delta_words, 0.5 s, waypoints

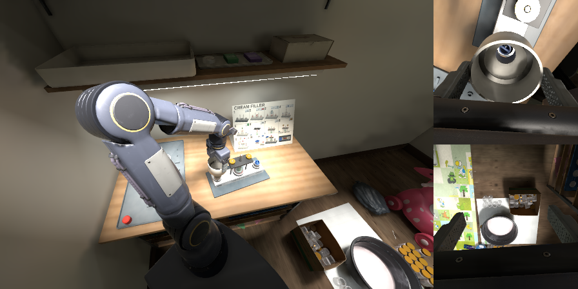R 494 408 -55, 0 100 0, -32 0 95, 110. L 4 549 395, 0 100 0, 57 0 -82, 91. Base. Head 43 47. Camera 749, 0 73 68, 100 0 0

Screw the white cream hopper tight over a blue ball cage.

R right 0 L down 13 close 3 B500500500
